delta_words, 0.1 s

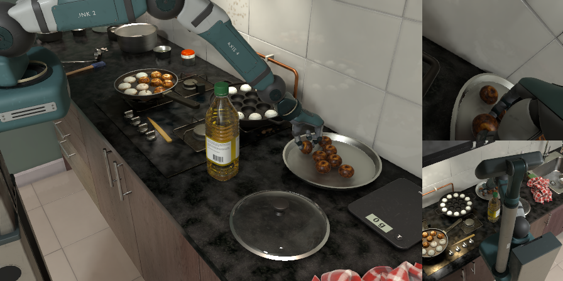R 261 665 984, 5 100 1, 98 -5 17, 9, tips 15 30 124, 15 63 125, 7 44 69. Base. Camera 708, -2 55 84, 100 3 0

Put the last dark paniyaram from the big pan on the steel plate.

R right 0 tipaway 0 close 2t500501500i500499500m500500501 B500500500
